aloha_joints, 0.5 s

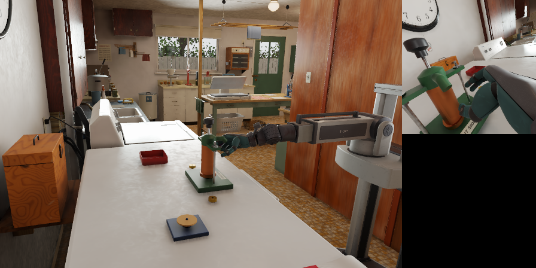R joints -8 88 56 -49 -26 114, 771 64 1050, 78 37 -51, 52 -84 18, 39, tips 15 20 122, 24 75 123, 6 75 122, -9 31 78, -18 33 70. Torso joints 618. Base. Camera 1049 1163 1414, -18 -95 -25, -98 18 2
[-0.141, 1.537, 0.056, -0.847, -0.459, 1.990, 0.42, 0.015, 0.020, 0.122, 0.024, 0.075, 0.123, 0.006, 0.075, 0.122, -0.009, 0.031, 0.078, -0.018, 0.033, 0.070, 0.618, 0.000, 0.000, 0.000]

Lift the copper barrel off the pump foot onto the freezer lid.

[-0.262, 1.507, 0.059, -1.245, -0.657, 2.699, 0.42, 0.015, 0.020, 0.122, 0.024, 0.075, 0.123, 0.006, 0.074, 0.122, -0.009, 0.031, 0.078, -0.018, 0.033, 0.070, 0.618, 0.000, 0.000, 0.000]
